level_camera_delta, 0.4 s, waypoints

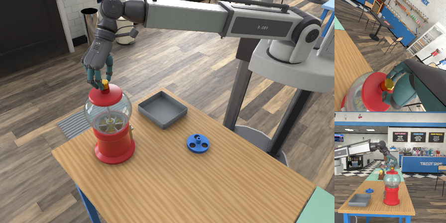R -195 485 651, 1 100 0, -43 0 -90, 34, tips 15 23 121, 24 72 123, 6 72 123, -8 29 72, -17 31 63. Base. Camera 835, 2 68 73, 100 -3 0

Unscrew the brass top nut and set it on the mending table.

R502499498500602500500t500500500i500501500m500500500r500502505l500502505 B500500500
